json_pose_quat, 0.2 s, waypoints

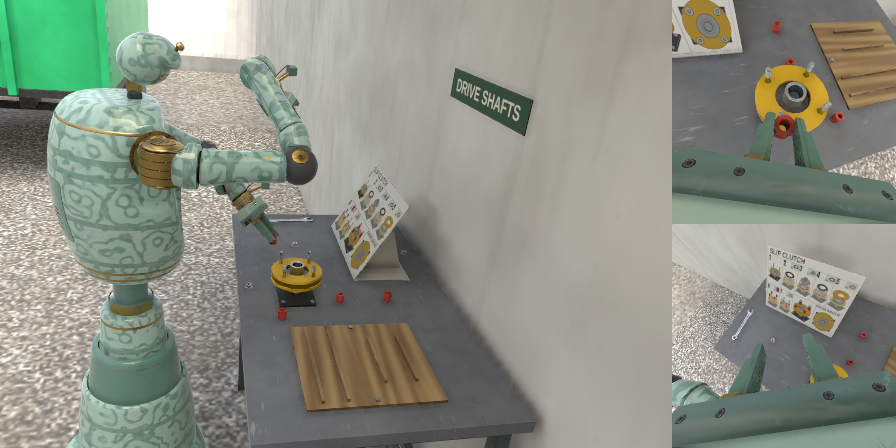R 454 -76 503, 65 26 -71, 38 -93 0, 46. L 390 -123 173, 50 -50 -71, -70 -71 0, 23. Base. Camera -274 -1474 890, 50 77 -40, 85 -51 10
{"right": {"position": [0.454, -0.076, 0.503], "rotation": [0.072, -0.908, -0.178, -0.372], "gripper": 0.046}, "left": {"position": [0.390, -0.123, 0.173], "rotation": [0.146, 0.854, -0.352, 0.354], "gripper": 0.023}, "base": [0.000, 0.000, 0.000]}

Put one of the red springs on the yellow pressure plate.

{"left": {"position": [0.402, -0.136, 0.170], "gripper": 0.020}}
